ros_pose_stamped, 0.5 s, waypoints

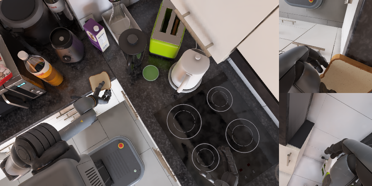R 496 -120 378, -9 98 16, 98 11 -17, 96, tips 17 -13 122, 29 106 124, 6 107 125, -18 107 121. L 293 424 2, 73 59 -34, 0 50 87, 54, tips 17 -12 124, 27 -83 125, 6 -81 125, -13 -40 66. Camera 317 77 1100, 11 20 -97, 86 -52 -1
right_pose: {position: {x: 0.4960, y: -0.1198, z: 0.3780}, orientation: {x: -0.476, y: -0.438, z: -0.465, w: 0.604}}
right_gripper: {position: 0.0960}
right_thumb: {thumb_x: 0.0168, thumb_y: -0.0127, thumb_z: 0.1219}
right_index: {index_x: 0.0291, index_y: 0.1059, index_z: 0.1235}
right_middle: {middle_x: 0.0056, middle_y: 0.1070, middle_z: 0.1246}
right_ring: {ring_x: -0.0180, ring_y: 0.1068, ring_z: 0.1211}
left_pose: {position: {x: 0.2933, y: 0.4244, z: 0.0019}, orientation: {x: 0.202, y: 0.793, z: 0.460, w: 0.346}}
left_gripper: {position: 0.0537}
left_thumb: {thumb_x: 0.0169, thumb_y: -0.0118, thumb_z: 0.1238}
left_index: {index_x: 0.0268, index_y: -0.0828, index_z: 0.1249}
left_middle: {middle_x: 0.0056, middle_y: -0.0811, middle_z: 0.1246}
left_ring: {ring_x: -0.0131, ring_y: -0.0399, ring_z: 0.0663}

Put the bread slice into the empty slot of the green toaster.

right_pose: {position: {x: 0.4962, y: -0.1198, z: 0.3780}, orientation: {x: -0.476, y: -0.438, z: -0.465, w: 0.604}}
left_pose: {position: {x: 0.2779, y: 0.4267, z: 0.0002}, orientation: {x: 0.290, y: 0.718, z: 0.517, w: 0.365}}
left_gripper: {position: 0.0438}
left_thumb: {thumb_x: 0.0169, thumb_y: -0.0168, thumb_z: 0.1238}
left_index: {index_x: 0.0262, index_y: -0.0764, index_z: 0.1245}
left_middle: {middle_x: 0.0056, middle_y: -0.0744, middle_z: 0.1246}
left_ring: {ring_x: -0.0131, ring_y: -0.0400, ring_z: 0.0671}
